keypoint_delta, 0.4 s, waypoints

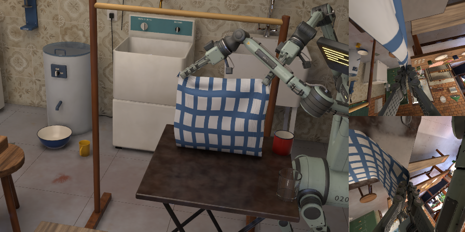R 365 531 1488, -59 68 -44, -13 -61 -78, 3. L 71 532 1529, -75 65 12, -17 0 -99, 3. Camera 1664, 2 42 91, 100 -6 0

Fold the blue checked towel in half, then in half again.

R500500500501502503500497496 L500499499499501496501501505
